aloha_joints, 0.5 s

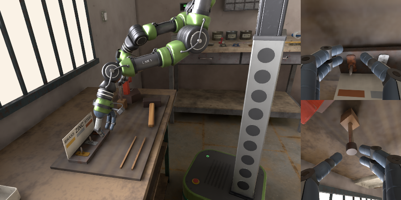R joints -56 37 45 -38 -54 -85, 502 345 976, 10 40 -91, -97 25 1, 30, tips 0 -24 145, 12 23 146, -12 23 146. L joints 48 8 73 -26 -54 -118, 393 590 853, 15 -7 -99, -11 99 -9, 31, tips 0 26 146, 12 -22 146, -12 -22 147. Torso joints 796. Base. Camera -143 1094 1300, 48 -77 -42, -86 -51 -6
[0.832, 0.139, 1.277, -0.456, -0.945, -2.057, 0.24, 0.000, 0.026, 0.146, 0.012, -0.022, 0.146, -0.012, -0.022, 0.147, -0.981, 0.651, 0.792, -0.669, -0.934, -1.488, 0.24, 0.000, -0.024, 0.145, 0.012, 0.023, 0.146, -0.012, 0.023, 0.146, 0.796, 0.000, 0.000, 0.000]

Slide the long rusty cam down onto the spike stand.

[0.839, -0.163, 1.806, -0.416, -1.047, -2.133, 0.36, 0.000, 0.032, 0.145, 0.012, -0.030, 0.146, -0.012, -0.030, 0.147, -0.991, 0.321, 1.459, -0.617, -1.094, -1.602, 0.35, 0.000, -0.031, 0.145, 0.012, 0.031, 0.146, -0.012, 0.031, 0.146, 0.796, 0.000, 0.000, 0.000]
